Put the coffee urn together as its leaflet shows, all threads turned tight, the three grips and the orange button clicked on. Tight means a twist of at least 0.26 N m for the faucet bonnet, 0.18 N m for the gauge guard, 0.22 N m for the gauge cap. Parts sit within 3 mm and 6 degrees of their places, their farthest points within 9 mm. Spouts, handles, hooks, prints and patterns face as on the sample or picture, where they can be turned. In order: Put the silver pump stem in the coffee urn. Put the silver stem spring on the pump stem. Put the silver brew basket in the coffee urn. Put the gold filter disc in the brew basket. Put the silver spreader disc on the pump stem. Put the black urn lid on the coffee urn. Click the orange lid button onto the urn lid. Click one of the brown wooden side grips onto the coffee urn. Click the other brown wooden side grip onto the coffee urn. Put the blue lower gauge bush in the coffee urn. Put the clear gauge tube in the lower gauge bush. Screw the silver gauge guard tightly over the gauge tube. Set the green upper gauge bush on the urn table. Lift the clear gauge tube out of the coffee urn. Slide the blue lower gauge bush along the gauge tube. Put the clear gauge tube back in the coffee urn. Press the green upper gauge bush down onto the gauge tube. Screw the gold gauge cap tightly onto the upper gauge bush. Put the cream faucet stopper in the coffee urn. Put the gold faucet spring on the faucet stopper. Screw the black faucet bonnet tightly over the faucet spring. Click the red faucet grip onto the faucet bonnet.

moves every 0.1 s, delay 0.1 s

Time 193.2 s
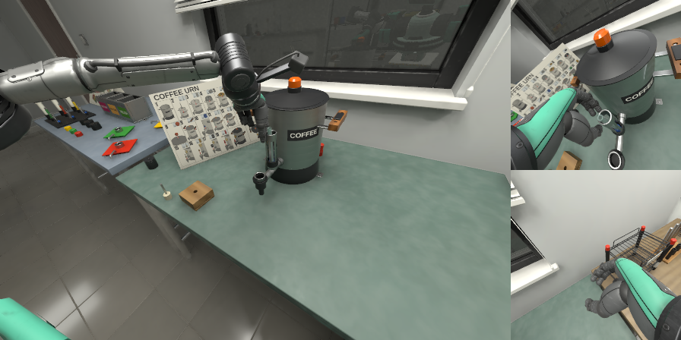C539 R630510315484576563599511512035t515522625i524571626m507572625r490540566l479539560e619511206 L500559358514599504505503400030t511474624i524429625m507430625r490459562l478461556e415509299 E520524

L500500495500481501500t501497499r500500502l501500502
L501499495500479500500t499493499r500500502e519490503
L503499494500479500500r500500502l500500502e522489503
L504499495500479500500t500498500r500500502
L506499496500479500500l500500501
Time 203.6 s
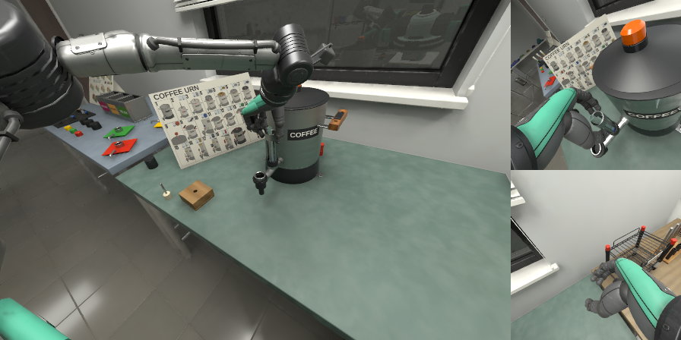C539 R630510315484576563599511512035t515522625i524571626m507572625r490540566l479539560e619511206 L505559356509599510559503419037t516480624i524428625m506428625r490460563l479461557e435503302 E520524

Lr500500502l500500502
hold
Lr500500501
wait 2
L500498500
L500495501500501500500m500499500
L500487501
L500478500500501499500t500501500i500498500m500498500
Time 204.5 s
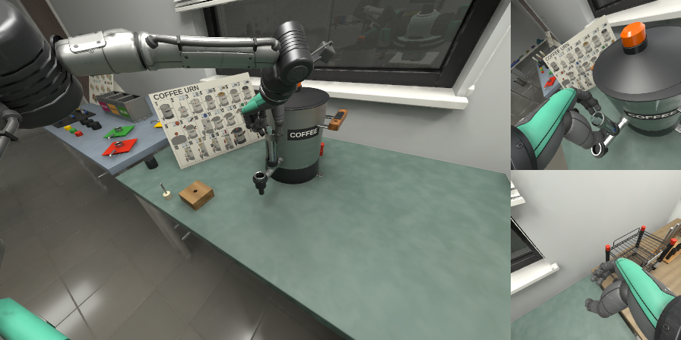C539 R630510315484576563599511512035t515522625i524571626m507572625r490540566l479539560e619511206 L505558357509599510558503419037t515479624i524428625m506428625r490460566l478461560e435503302 E520524

L500471499500501499500t500503500i500497500m500497500
L500468499500502500500
L497463500500504500500e497487492
L493455501500507500500e492485490
L488456503500509500500e487488490
